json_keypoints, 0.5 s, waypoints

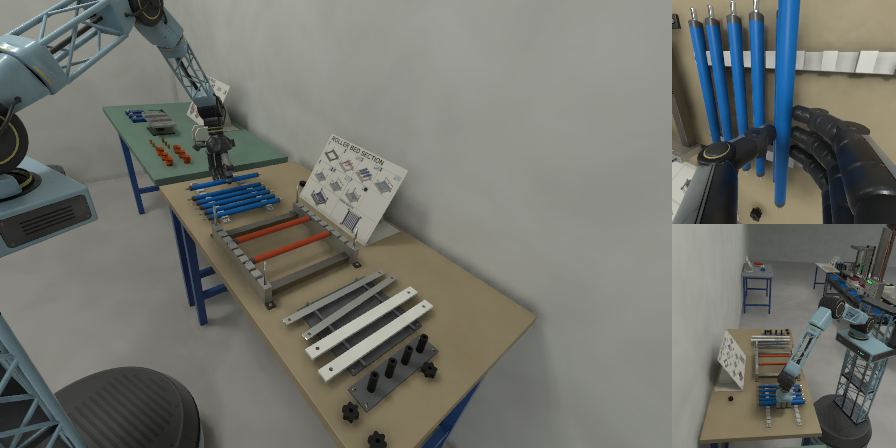R 765 132 919, -12 -32 -94, 34 87 -35, 16, tips 0 -21 175, 30 17 178, 0 18 178, -30 18 178. Base. Camera -107 -816 1519, 76 37 -53, 49 -87 10
{"arm": {"points": [779.9, 170.4, 1031.7, 758.9, 116.0, 925.2, 771.1, 147.1, 912.9], "thumb": [0.0, -21.2, 175.4], "index": [30.3, 17.3, 178.1], "middle": [0.0, 17.7, 177.7], "ring": [-30.3, 17.9, 177.7]}, "base": [0.0, 0.0, 0.000]}

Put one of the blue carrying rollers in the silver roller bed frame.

{"arm": {"points": [707.7, -9.2, 1117.5, 696.7, -38.3, 1001.2, 704.2, -19.3, 997.6], "thumb": [0.0, -7.6, 170.2], "index": [30.3, 8.4, 175.1], "middle": [0.0, 9.8, 174.8], "ring": [-30.3, 10.9, 175.2]}}
